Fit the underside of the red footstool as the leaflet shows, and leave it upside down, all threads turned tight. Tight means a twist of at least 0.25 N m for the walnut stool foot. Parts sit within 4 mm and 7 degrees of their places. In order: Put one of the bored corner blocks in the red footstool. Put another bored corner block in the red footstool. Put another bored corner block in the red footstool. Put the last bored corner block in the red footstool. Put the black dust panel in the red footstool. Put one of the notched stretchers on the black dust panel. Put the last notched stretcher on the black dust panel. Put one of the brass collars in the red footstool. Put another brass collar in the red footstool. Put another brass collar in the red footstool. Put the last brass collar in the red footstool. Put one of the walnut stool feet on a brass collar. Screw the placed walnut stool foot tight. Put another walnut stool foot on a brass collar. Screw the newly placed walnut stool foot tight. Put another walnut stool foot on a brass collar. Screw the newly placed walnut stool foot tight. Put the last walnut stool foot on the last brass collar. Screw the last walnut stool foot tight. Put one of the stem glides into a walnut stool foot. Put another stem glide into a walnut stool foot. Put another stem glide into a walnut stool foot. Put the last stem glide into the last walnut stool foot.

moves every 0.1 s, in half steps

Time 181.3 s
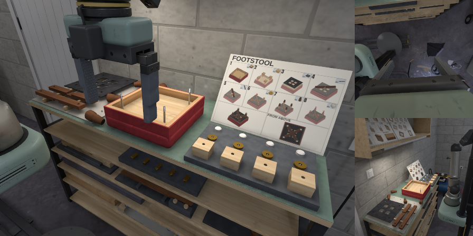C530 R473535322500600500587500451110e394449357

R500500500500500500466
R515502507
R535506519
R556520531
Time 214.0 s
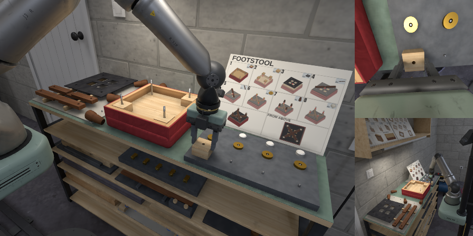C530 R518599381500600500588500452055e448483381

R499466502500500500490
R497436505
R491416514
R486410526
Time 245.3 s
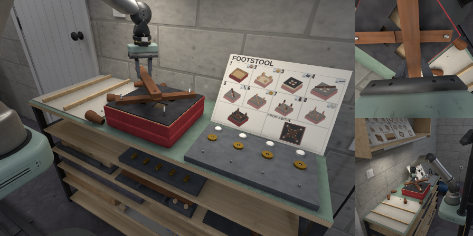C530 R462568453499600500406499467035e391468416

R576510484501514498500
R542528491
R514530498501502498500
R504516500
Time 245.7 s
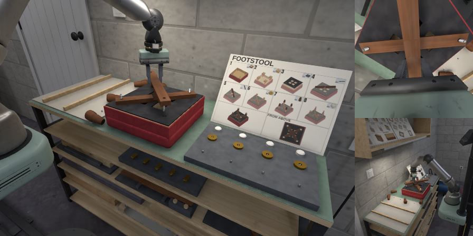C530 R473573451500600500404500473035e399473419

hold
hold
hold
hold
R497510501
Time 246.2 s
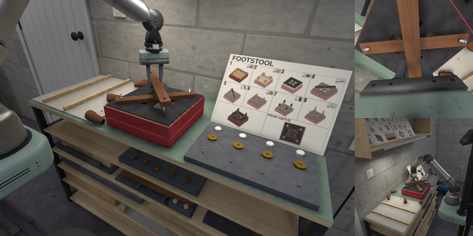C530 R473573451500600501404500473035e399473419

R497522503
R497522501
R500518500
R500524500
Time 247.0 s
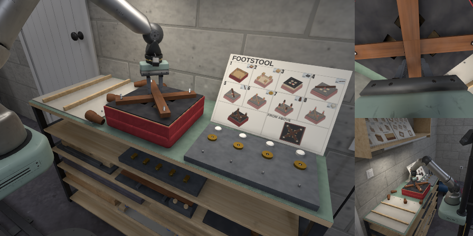C530 R473584451500600500404500473035e401477423

R499516502
R499516502500500500500
hold
hold
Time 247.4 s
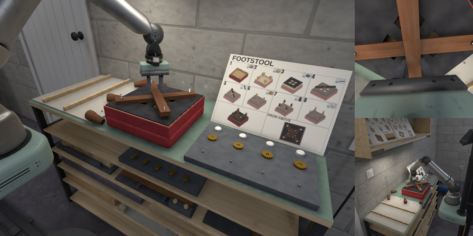C530 R473584451500600499404499473035e402478424

R500508500
R502502501
R502498501
R502494501
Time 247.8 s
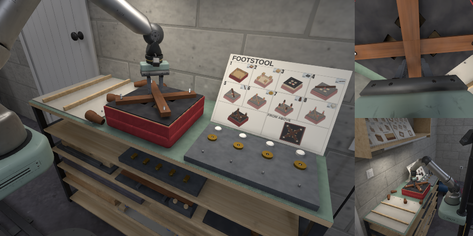C530 R473584451500600500404500473035e402478423

hold
hold
R499504502
R499508502
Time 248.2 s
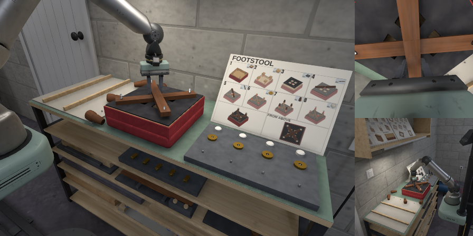C530 R473584451500600500404500473035e402477423

R500508500
R501508498
R500506500
R500504500
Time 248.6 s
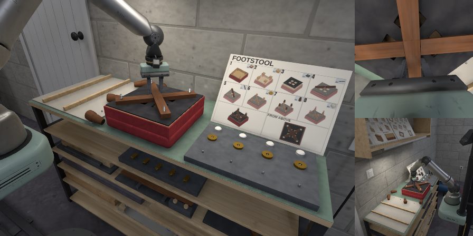C530 R473586451500600500404500473035e402478424

hold
hold
hold
R500502500500500500521
hold
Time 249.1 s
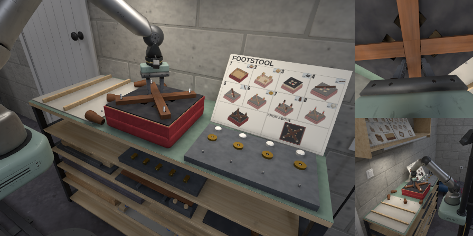C530 R473586451500600501404500473040e402478423

hold
hold
R500482500
R501448498
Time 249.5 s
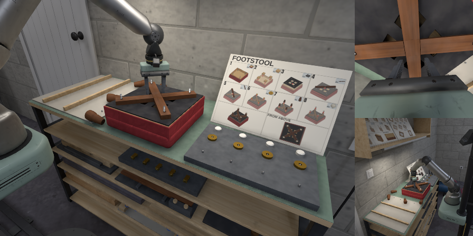C530 R473583451500600501404500473056e402477423

R515432487498494499500
R540438470496484500500
R563464454496474500500e534498485
R575498442496468498500
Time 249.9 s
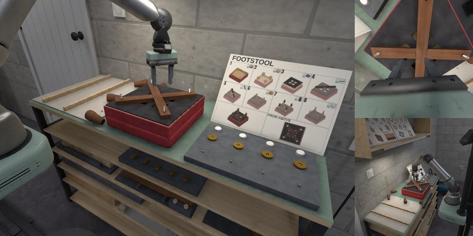C530 R484572443501600498409500459056e404474418

R580520438496466498500
R582524437496466498500
R582524437495468496500
R581524439495466496500
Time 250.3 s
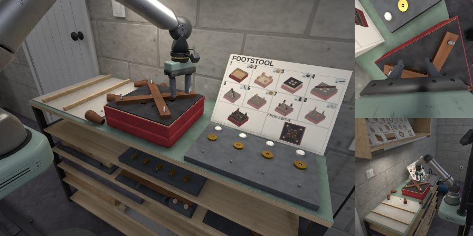C530 R500577431503600496420500440056e418478415

R582524437497466497500
R584522438497466497500
R581522439497466497500
R581524440498466495500
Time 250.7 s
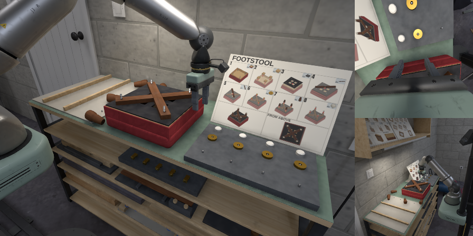C530 R520583415507600494442499418056e433485409

R583524439498468495500
R583524439498468495500
R582522437498466495500
R581522439498466495500
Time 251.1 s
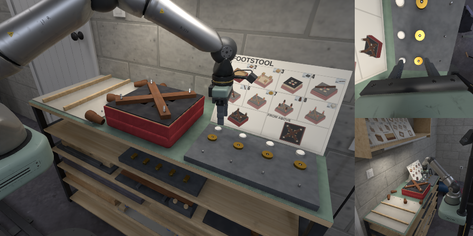C530 R539588401512599495465499406056e447493400

R582524441499466493500
R582524441501466494500
R581522440500466496500
R581522440500468496500
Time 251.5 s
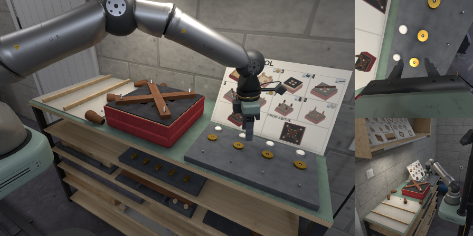C530 R555592389516599498488500401056e460505387

R567518451501472494500
R547514465501480494500
R529508480500488496500
hold
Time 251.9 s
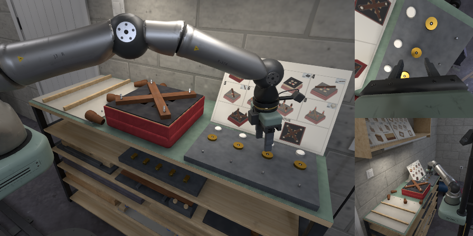C530 R566596380519598501505500400056e467517378

R503500499500500500500
hold
R500500500
B500495500
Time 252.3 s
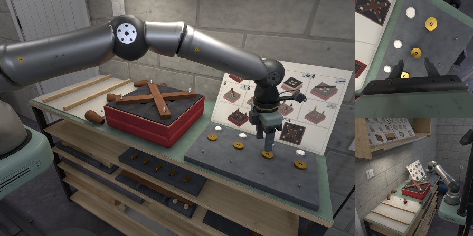C530 R566596380519598501504500400056e467517377

B500483500
B500468500
B500456500
B501451499
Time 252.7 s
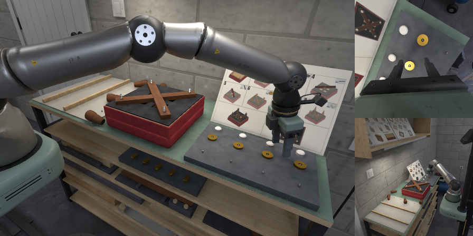C530 R577595374519598500504500400056e478517371

B501454499
B500465500
B500481500
hold
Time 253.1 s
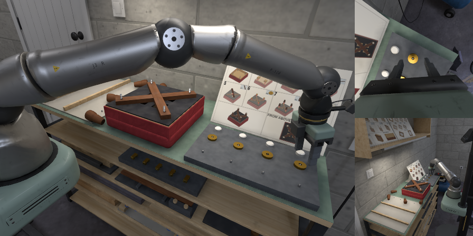C530 R592596366519598501504500400056e492517363

hold
hold
hold
hold
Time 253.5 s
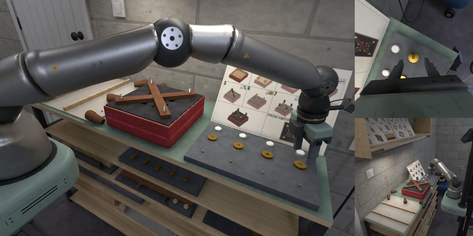C530 R591596367519598501504500400056e492517364

R505526503
R510548502
R508548502
R504532500
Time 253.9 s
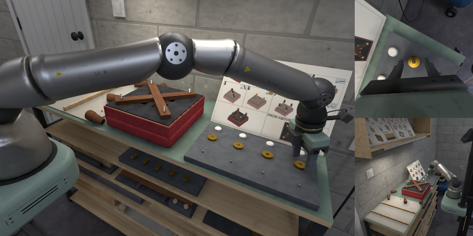C530 R592604367519598500504500400056e493524363

R501516498
R500506500
hold
hold
hold
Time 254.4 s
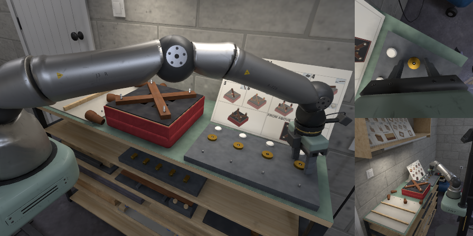C530 R592605367519598501504500400056e494525363

hold
R498500499
hold
hold
hold
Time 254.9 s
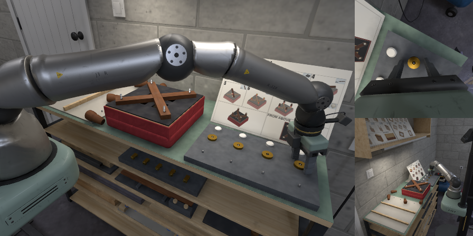C530 R592605367519598501504500400056e493525363

R500500500500500500460
R500500500500500500460
R500500500500500500460
R500500500500500500490
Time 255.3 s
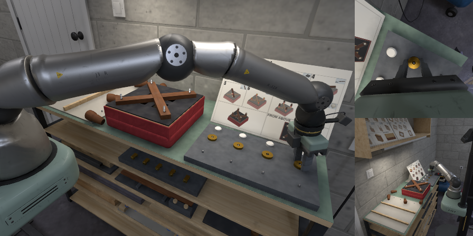C530 R592605367519598501504500400032e493525363

R495482502500500500490
R489450504500500500490
R467436514
R435448527
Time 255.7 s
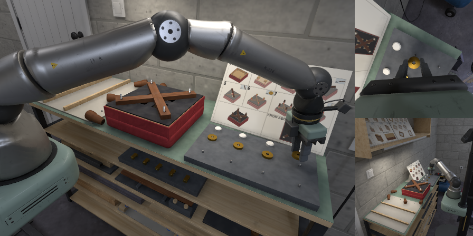C530 R587596369519598501504500400032e490514365

R411464536
R404470537
R403474534
R402474536
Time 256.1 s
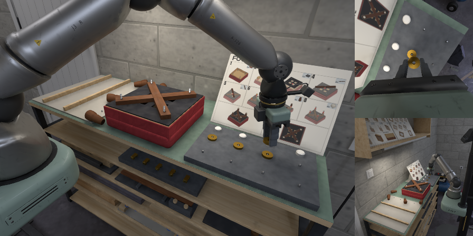C530 R565589377520598501504500400032e476490374

R404474537
R405476538
R405476538
R404474537
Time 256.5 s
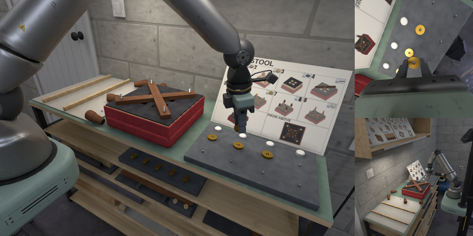C530 R544584386519598501504500400032e461475378

R404474537
R405476538
R406476536
R404474535
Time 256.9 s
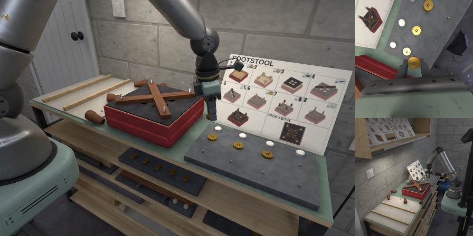C530 R522578394519598501504500400032e444464380

R404474537
R405476538
R405476538
R406476536
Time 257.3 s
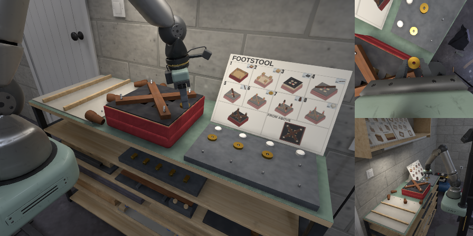C530 R501572403519598501504500400032e428456378

R419478531
R440484525
R462492515
hold
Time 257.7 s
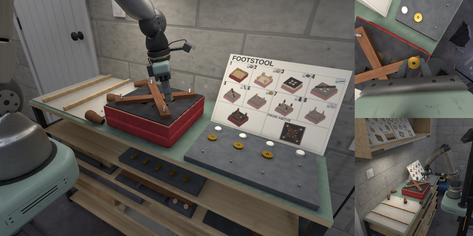C530 R489570407519598501504500400032e418453374

hold
hold
R500498500
hold
R498502499
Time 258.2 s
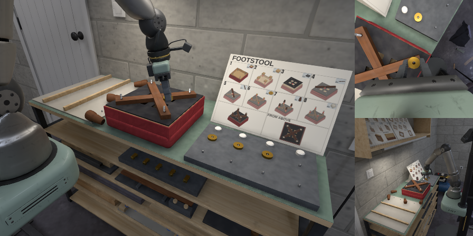C530 R489569407519598501504500400032e418453374

R489514499
R480524500e493504515
R484526501
R493522501
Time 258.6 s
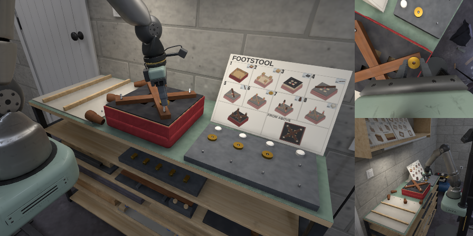C530 R486574407519598501504500400032e417453376

R498518499
R498514499
R500516500
R500520500
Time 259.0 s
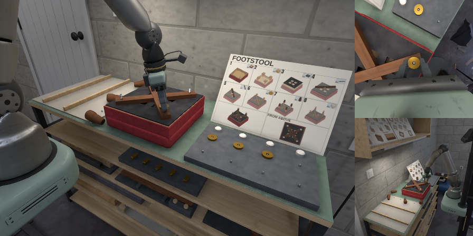C530 R486578407519598500504500400032e419455379

R500520500
R500516500
R500510500
hold
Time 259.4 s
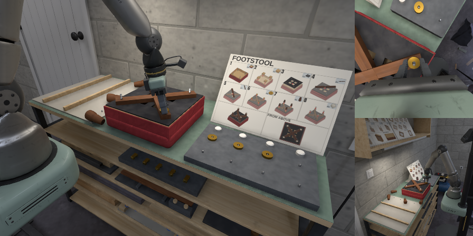C530 R486581407519598501504500400032e421456381

hold
R500500500500500500524
hold
hold
hold
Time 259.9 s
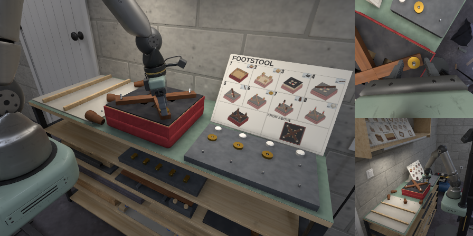C530 R486581407519598501504500400056e421456381

R501494498
R503468497
R512442497500498500500
R539450487501494503500
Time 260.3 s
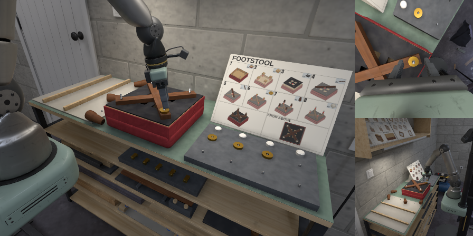C530 R488573406519598501506500400056e418454376

R570474477499490506500
R586500471499488506500
R589520471499488506500
R590530471499488506500
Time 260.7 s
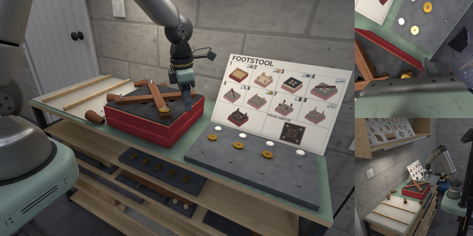C530 R507574400513599502514500401056e430457378

R590532471498488504500
R589530469498488504500
R591530470500488504500
R591532470499488506500
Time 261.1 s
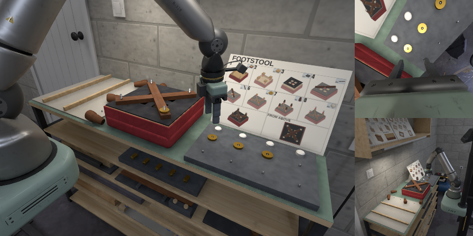C530 R528581393509600502524500403056e448467380

R589530471499488506500
R589530471498488504500
R589530469498488504500
R589530469498488504500
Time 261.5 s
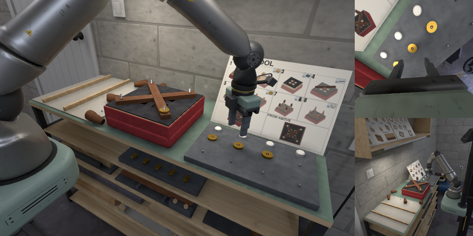C530 R545587387505600501532500405056e466480378

R591530470498488504500
R589530471498488504500
R583528472498490504500
R566522477498492504500
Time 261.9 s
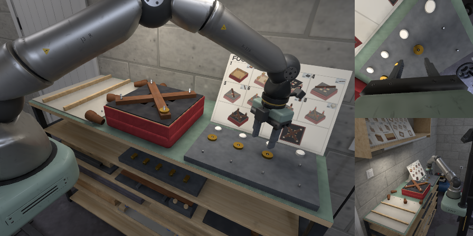C530 R566594380500600500541500409056e481499373

R544514485499494502500
R523506493
hold
hold
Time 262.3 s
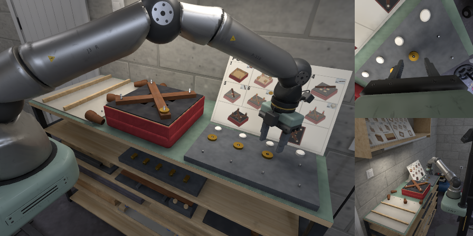C530 R571595378500600500543500410056e486506371

R500500500
R500504500
R500526500
R502550501
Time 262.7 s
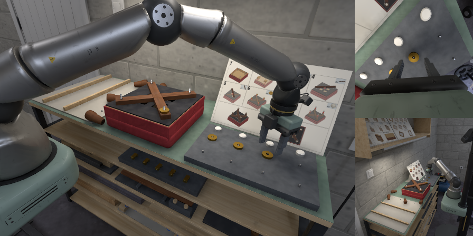C530 R571599378500600500543500410056e486507371

R502550501
R500534500
R498516499
hold
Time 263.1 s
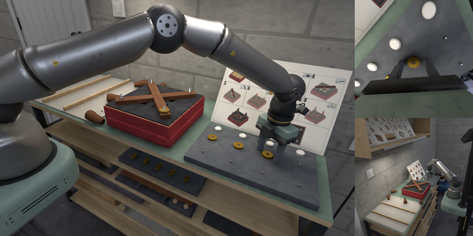C530 R571606378500600500543500409056e488512371

hold
R500500500500498500460
R500500500500498500460
R500500500500500500460
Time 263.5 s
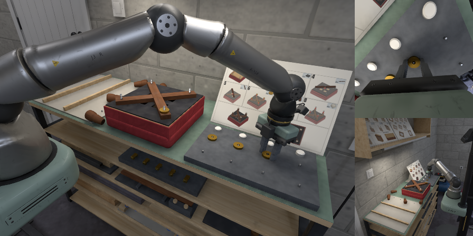C530 R571606378500600500543500410032e488511371

R500500500500500500490
R499494502500500500490
R497466505500500500490
R489440515
R469442539
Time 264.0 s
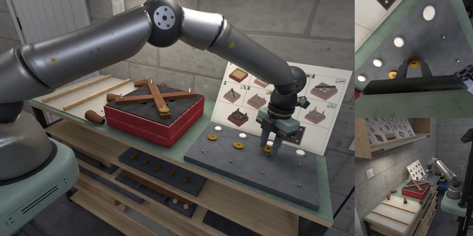C530 R570601379500600500543500410032e486507372

R449456562
R441464574e454448547
R440470573e452456546
R439472575
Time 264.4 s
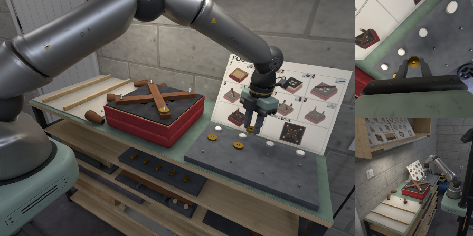C530 R557591395500600500543500410032e476495381

R439472575
R440472578
R440472578
R439472575
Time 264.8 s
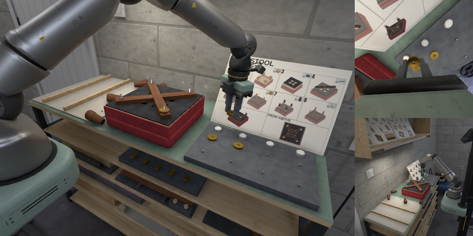C530 R544584413500600500543500410032e465487389

R439472575
R439472575
R438472577
R440472578
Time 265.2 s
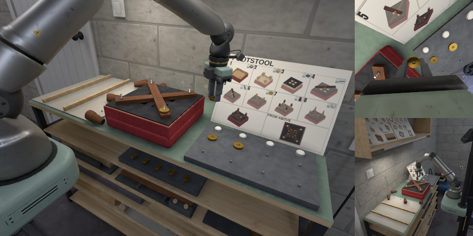C530 R530578430500600500543500410032e455482395

R441472576
R439472575
R442472572
R456480557
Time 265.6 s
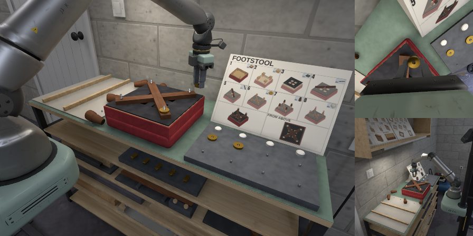C530 R517572447500600500543500410032e447480400

R470488537
R484492519
hold
hold
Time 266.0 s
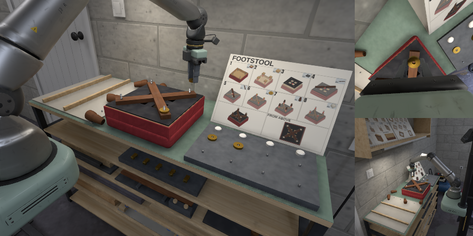C530 R513570452500600500543500410032e444480402

hold
R489514495
R482528492
R485528493
